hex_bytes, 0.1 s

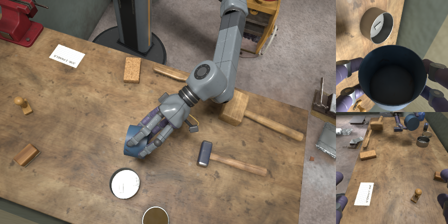R -550 545 515, 78 56 -27, -32 -1 -95, 151, tips 22 -87 176, 22 87 176, -22 87 176, -22 -87 176. L -35 683 197, -69 50 -52, -9 -77 -63, 85, tips 22 53 176, 22 -52 176, -22 -49 176, -22 51 176. Camera 1739, 6 92 39, 100 -7 0

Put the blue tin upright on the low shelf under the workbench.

80080080080080080000080080080080080080080080080080080080080A7417368457BD8C287D800800800800800800800800800800800800
